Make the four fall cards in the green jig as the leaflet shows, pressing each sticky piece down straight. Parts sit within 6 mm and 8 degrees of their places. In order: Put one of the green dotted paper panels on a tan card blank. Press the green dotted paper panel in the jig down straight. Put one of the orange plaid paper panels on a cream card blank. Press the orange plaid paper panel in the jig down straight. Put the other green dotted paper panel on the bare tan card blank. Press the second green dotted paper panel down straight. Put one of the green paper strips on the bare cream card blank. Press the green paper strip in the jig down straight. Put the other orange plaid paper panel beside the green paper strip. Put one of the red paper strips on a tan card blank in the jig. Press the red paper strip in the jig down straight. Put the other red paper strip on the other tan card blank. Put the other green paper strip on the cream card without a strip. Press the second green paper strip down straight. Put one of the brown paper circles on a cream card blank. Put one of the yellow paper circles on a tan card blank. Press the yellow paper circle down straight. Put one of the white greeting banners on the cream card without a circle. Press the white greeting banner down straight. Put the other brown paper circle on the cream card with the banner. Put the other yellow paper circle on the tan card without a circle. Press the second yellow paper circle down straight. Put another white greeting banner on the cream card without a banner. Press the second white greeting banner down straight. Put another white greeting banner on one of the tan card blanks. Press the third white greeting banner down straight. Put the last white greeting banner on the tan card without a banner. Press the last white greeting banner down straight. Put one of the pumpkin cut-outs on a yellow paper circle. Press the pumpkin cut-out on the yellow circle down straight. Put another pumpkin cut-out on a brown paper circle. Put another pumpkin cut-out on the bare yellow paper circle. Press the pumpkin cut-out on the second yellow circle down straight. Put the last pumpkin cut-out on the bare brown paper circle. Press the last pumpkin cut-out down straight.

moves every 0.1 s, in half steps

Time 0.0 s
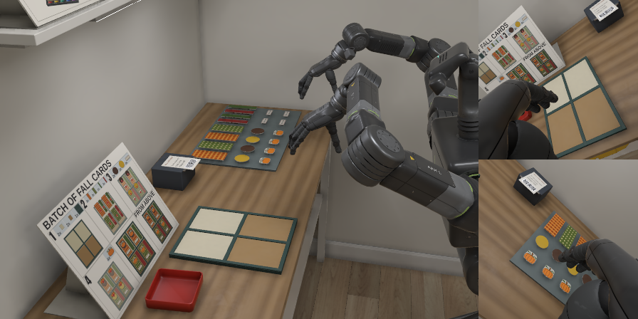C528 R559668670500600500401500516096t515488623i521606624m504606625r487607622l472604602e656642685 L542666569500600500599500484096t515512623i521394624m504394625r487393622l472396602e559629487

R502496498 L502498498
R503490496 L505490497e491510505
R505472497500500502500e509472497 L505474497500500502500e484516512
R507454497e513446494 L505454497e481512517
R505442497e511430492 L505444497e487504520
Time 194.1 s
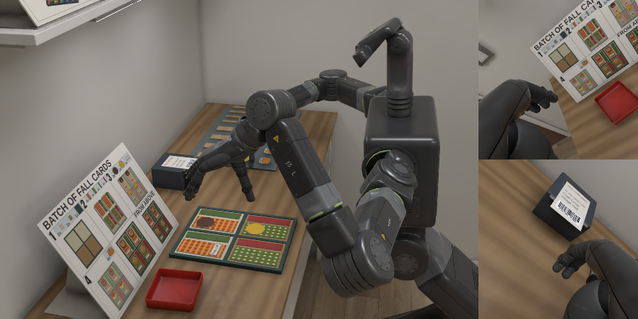C528 R491715645502600500404502528062t515508624i524585625m506585625r490540566l479539560e575666689 L483644479500600500596500473096t515512623i521394624m504394625r487393622l472396602e541651430

R517500618
R517500618
R517500618502500502500
R517500618
R517500618
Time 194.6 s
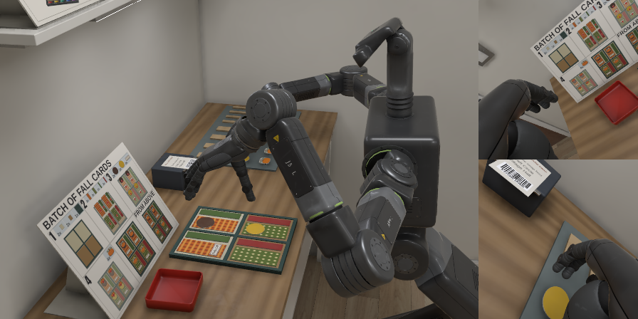C528 R495716674501600500404501528062t515508624i524585625m506585625r490540566l479539560e593664694 L483644479500600500596500473096t515512623i521394624m504394625r487393622l472396602e541651430

R517500618500500502500
R515502614e534490503
R514502597502500502500
R509500572502500502500
R506500539
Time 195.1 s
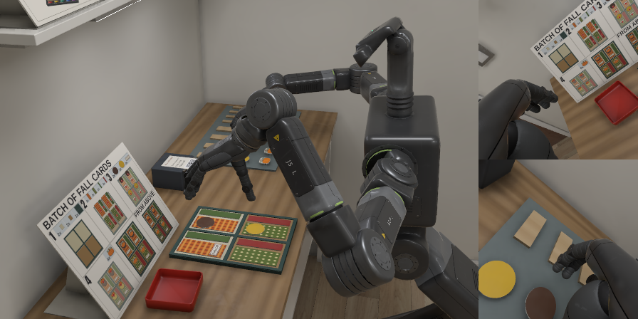C528 R498716698500600500404500528062t515508624i524585625m506585625r490540566l479539560e600663695 L483643479500600500596500473096t515512623i521394624m504394625r487393622l472396602e541650430

R502498514
hold
hold
hold
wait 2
R498500498
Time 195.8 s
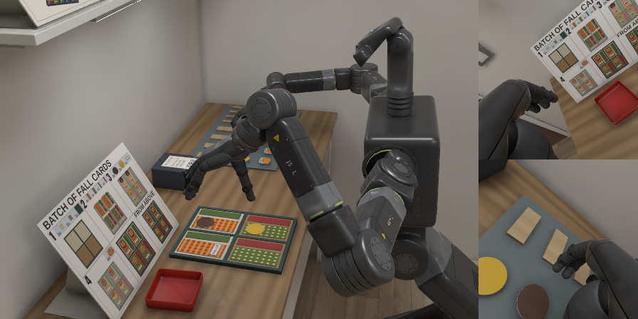C528 R498716701499600500404499528062t515508624i524585625m506585625r490540566l479539560e600663695 L483644479500600500596500473096t515512623i521394624m504394625r487393622l472396602e541651430

hold
hold
hold
R502518500
R502538500
R502554498
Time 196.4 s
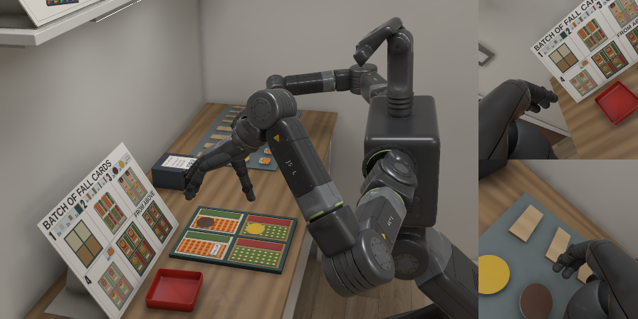C528 R498720701499600500404499528062t515508624i524585625m506585625r490540566l479539560e600664694 L483644479500600500596500473096t515512623i521394624m504394625r487393622l472396602e541651430

R502556498
R502548500
R502536500
R500518500
hold
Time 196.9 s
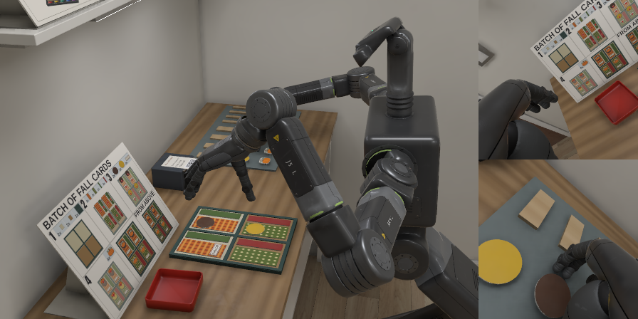C528 R498730701499600500404499528062t515508624i524585625m506585625r490540566l479539560e599666694 L483644479500600500596500473096t515512623i521394624m504394625r487393622l472396602e541650430

R500502500500498500500
Rt500504500i500496500m500497500
Rt500509500i500491500m500492500
Rt500513500i500488500m500488500
Ri500489500m500488500
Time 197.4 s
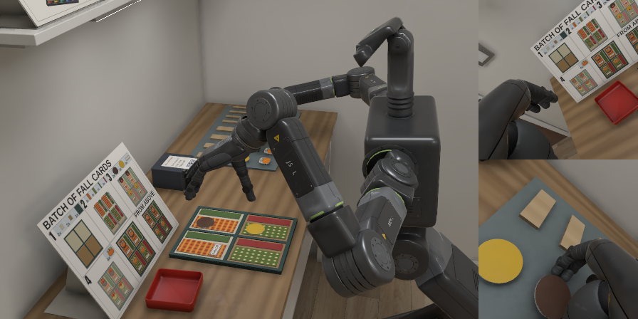C528 R498730701500600500404500527056t515509624i524579625m506580625r490540566l479539560e599666694 L483644479500600500596500473096t515512623i521394624m504394625r487393622l472396602e541651430

R500502500t500512500i500495500m500496500
Rt500503500i500501500m500501500l500500499
Rt501508499i499499499m500499499r500501498l500501498
Rt501512498i499496499m500496498r500500497l501500497
Rt501513499m500495499r500500497l501500497
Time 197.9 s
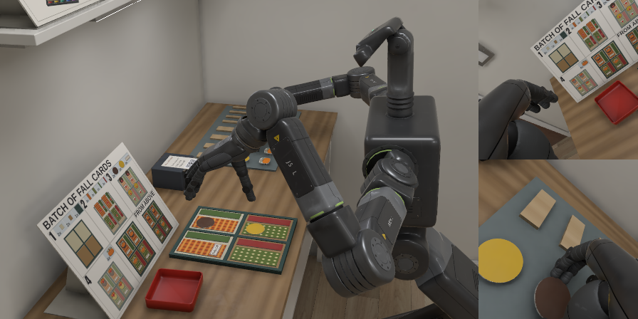C528 R499730701500600500404500527049t515511624i523575625m506576625r490540565l479539558e599666694 L483644479500600500596500473096t515512623i521394624m504394625r487393622l472396602e541651430

Rt501514499i500495500m500494499r500500497l501500497
Ri500495500r500500497
Rr500500497l500500498
Rt501514499i499494499m500494499r500500497l500500498
Ri499495499l500501498
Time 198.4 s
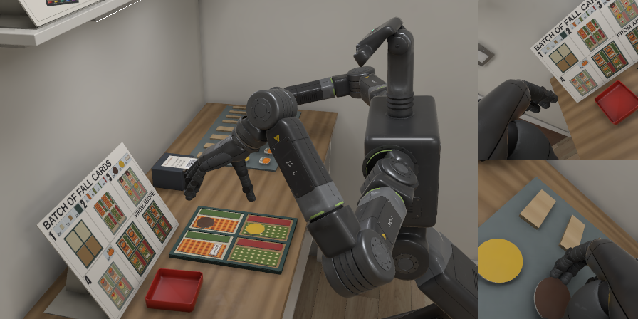C528 R498730701499600500404499527048t515511624i524574625m506575625r490540560l479539554e599666694 L483644479500600500596500473096t515512623i521394624m504394625r487393622l472396602e541651430

R498490500r500501497l500501498
R498472498
R494456485
R491456466r500501498l500501499
R483462441
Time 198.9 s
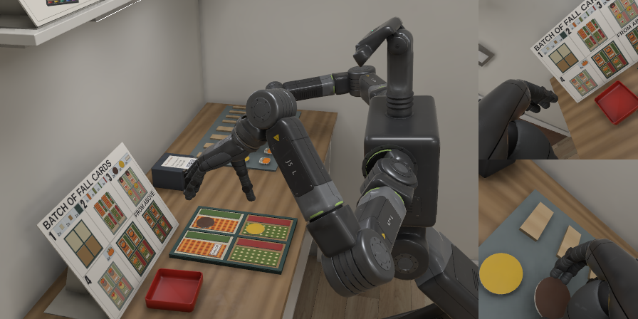C528 R497723697499600500404499527048t515512624i524574625m506575625r490541557l478541552e599665694 L483644479500600500596500473096t515512623i521394624m504394625r487393622l472396602e541651430

R476470416e472496498
R471478395r500502499l500501499e460498496
R469478386e448498494
R467480384e439502491
R465480383e429506485
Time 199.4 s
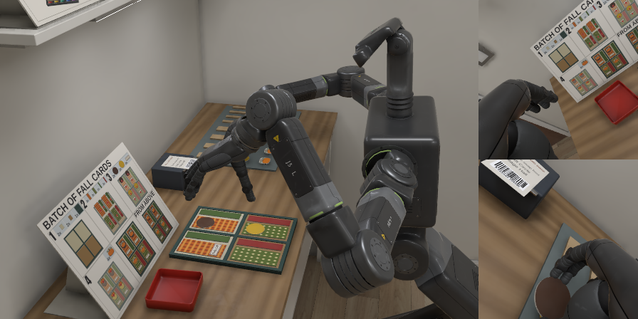C528 R490717671499600500404499527048t515512624i524574625m506575625r490543556l478542551e589665693 L483644479500600500596500473096t515512623i521394624m504394625r487393622l472396602e541651430

R465484383e424508480
R467488384e421506476
R469492382e414506469
R467492382e413508463
R467496384e412510456
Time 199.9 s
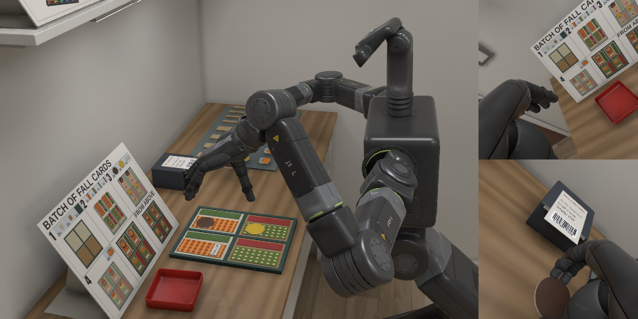C528 R481715641499600500404499527048t515512624i524574625m506575625r490543556l478542551e569667687 L483644479500600500596500473096t515512623i521394624m504394625r487393622l472396602e541651430

R467496384e411508448
R469500384e410508440
R469498384e413506434
R469500382e414506426
R467500384e419506419
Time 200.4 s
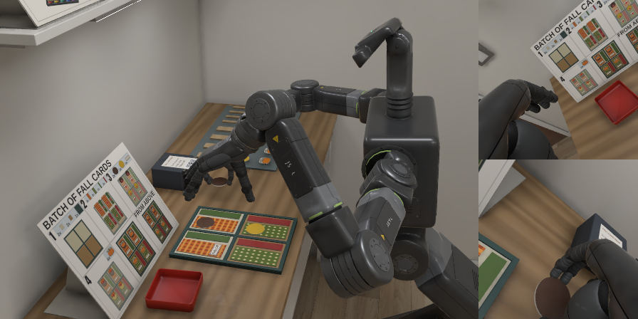C528 R474715615499600500404499527048t515512624i524574625m506575625r490543556l478542551e547668671 L483644479500600500596500473096t515512623i521394624m504394625r487393622l472396602e541651431

R467502384e424506412
R469502384e431504407
R469502384e436504401
R469502384e445504399
R469504384e450504391
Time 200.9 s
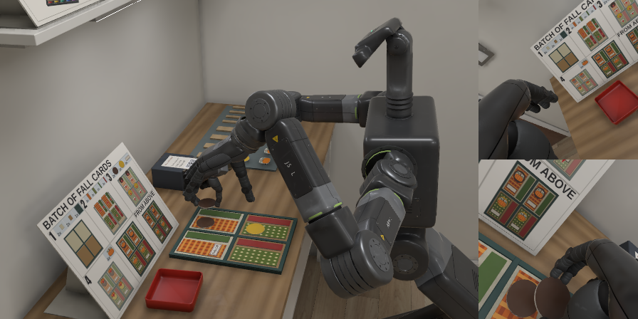C528 R465716583500600500404500527048t515512624i524574625m506575625r490543556l478542551e531669648 L483644479500600500596500473096t515512623i521394624m504394625r487393622l472396602e541651431

R469504384e458502389
R471506386e467502386
R472506393e475500387
R476504407
R482502431
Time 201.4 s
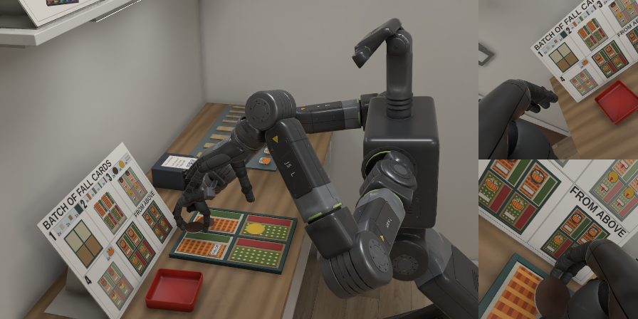C528 R457718557500600501404500527048t515512624i524574625m506575625r490543556l478542551e523670621 L483644479500600500596500473096t515512623i521394624m504394625r487393622l472396602e541651431

R490500458
R496500483
hold
hold
hold
Rt500513499m500493498
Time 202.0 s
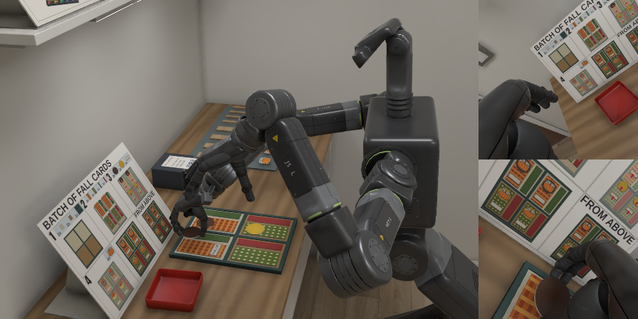C528 R456719553499600500404499527048t515512624i524574625m506575625r490543556l478542551e523670615 L483644479500600500596500473096t515512623i521394624m504394625r487393622l472396602e541651431

hold
hold
R504496503
hold
R504496503
hold
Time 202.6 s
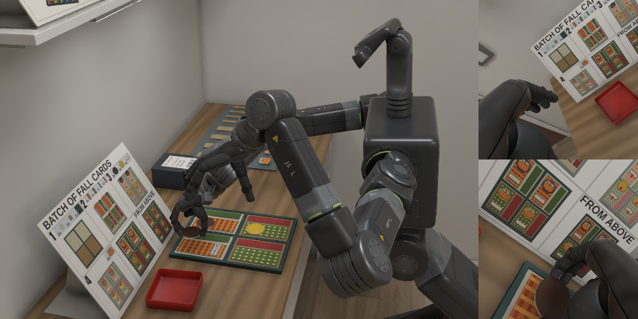C528 R456719553499600500404499527048t515512624i524574625m506575625r490543556l478542551e523670615 L483644479500600500596500473096t515512623i521394624m504394625r487393622l472396602e541651431

hold
R500520502
R498540502
R500550500
R502538500t500510499i500496499m500495498
R502522500t500503500i500499500m500498500
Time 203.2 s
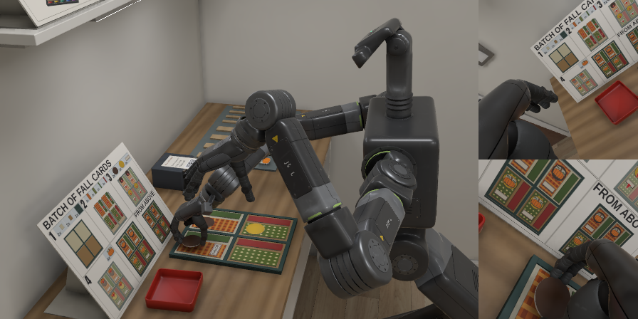C528 R456727553499600500404499527048t515512624i524574625m506575625r490543556l478542551e523675614 L483644479500600500596500473096t515512623i521394624m504394625r487393622l472396602e541651431

Rt500499500i500501500m500501500
R502498500t500499500i500501500m500501500
Rt500498500i500502500m500502500
Rt500498500i500503500m500502500
Rt500495500i500507500m500507500r500499501l500499501
